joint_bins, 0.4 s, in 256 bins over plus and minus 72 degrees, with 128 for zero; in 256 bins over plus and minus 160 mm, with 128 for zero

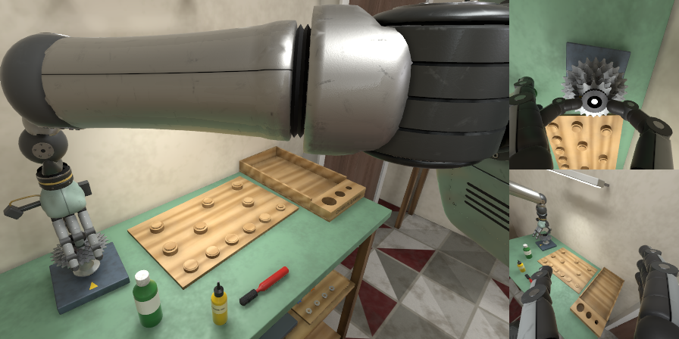R joints 41 52 -4 133 -66 2 165, 512 -112 537, 51 81 -28, 85 -43 31, 126, tips 0 -75 145, 23 74 147, 0 74 147, -23 74 147. L joints 85 65 -109 49 -71 13 -79, 484 669 130, -1 0 -100, 91 42 -1, 33, tips 0 27 129, 23 -91 139, 0 -24 131, -23 -87 140. Torso joints 855. Base. Camera -116 427 603, 84 -24 -49, -27 -96 2

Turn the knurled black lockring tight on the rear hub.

128 128 128 128 128 128 128 255 128 128 128 128 128 128 128 128 128 128 128 128 133 128 118 131 132 132 93 36 128 126 127 128 131 130 128 130 126 128 130 129 128 128 128 128
